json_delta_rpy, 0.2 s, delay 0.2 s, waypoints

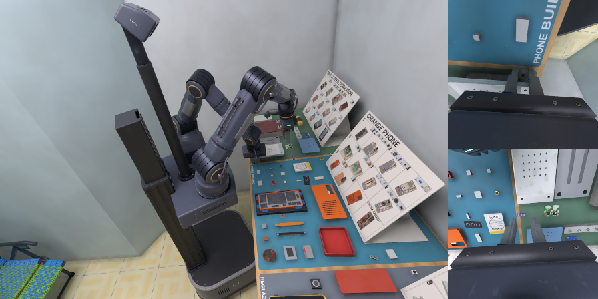R 490 -93 121, 0 0 -100, 43 90 0, 26. L 329 -38 20, 14 31 -94, -90 43 1, 19. Base. Camera -53 -865 766, 22 79 -57, 90 -39 -19

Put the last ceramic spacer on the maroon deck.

{"right": {"position": {"x": -0.5, "y": -0.4, "z": 0.9}, "rotation": {"roll": 0.0, "pitch": -0.1, "yaw": 0.2}}, "left": {"position": {"x": 3.4, "y": 5.5, "z": 64.5}, "rotation": {"roll": -0.1, "pitch": -0.2, "yaw": -0.5}, "grip": 0.00}, "base": {"forward": -0.2, "left": -0.2, "turn_left": 0.0}}
